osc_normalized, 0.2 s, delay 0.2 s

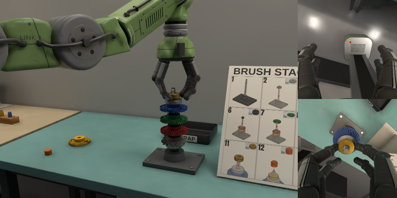R 489 -541 203, 0 1 -100, 31 -95 -1, 31, tips 18 -24 147, 18 23 146, -18 22 146, -18 -22 146. L 345 178 166, 0 0 -100, 0 -100 0, 126, tips 18 74 147, 18 -74 147, -18 -74 147, -18 74 147. Base. Camera -233 -551 360, 97 11 -23, 11 -99 -4

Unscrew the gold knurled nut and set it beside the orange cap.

[0.000, -0.002, -0.001, 0.000, 0.000, 0.000, 0.79, 0.000, 0.040, -0.006, 0.000, -0.027, -0.004, 0.000, -0.038, -0.004, 0.000, 0.033, -0.004, 0.000, -0.002, 0.000, 0.000, 0.000, 0.000, -1.00, 0.000, 0.000, 0.000, 0.000, 0.000, 0.000, 0.000, 0.000, 0.000, 0.000, 0.000, 0.000, 0.000, 0.000, 0.000]
